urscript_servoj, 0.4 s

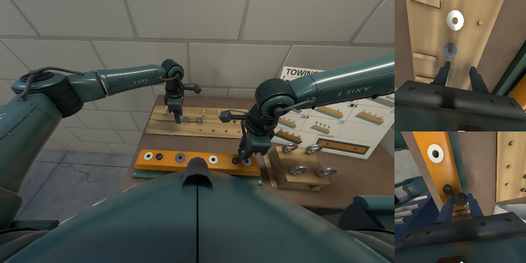R joints 115 43 -122 133 -86 68 -2, 321 -153 960, 0 0 -100, 100 -6 0, 34. L joints 84 21 -94 77 -94 83 -37, 523 82 909, -1 0 -100, -100 6 1, 46. Torso joints 416. Base. Head 0 52. Camera 105 0 1337, 62 0 -79, 0 -100 0
servoj([2.0002, 0.7484, -2.1215, 2.3159, -1.5020, 1.1793, -0.0414]) # right
rq_move(176) # right
servoj([1.4578, 0.3609, -1.6345, 1.3386, -1.6380, 1.4523, -0.6456]) # left
rq_move(148) # left
set_torso([0.416])
set_base([0.000, 0.000, 0.0000])
set_head([0.0011, 0.9070])

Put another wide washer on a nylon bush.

servoj([2.0128, 0.8031, -2.1370, 2.4123, -1.5362, 1.1897, 0.0069]) # right
rq_move(196) # right
servoj([1.4426, 0.2205, -1.6311, 1.1119, -1.6399, 1.4367, -0.7311]) # left
set_head([0.0031, 0.9066])
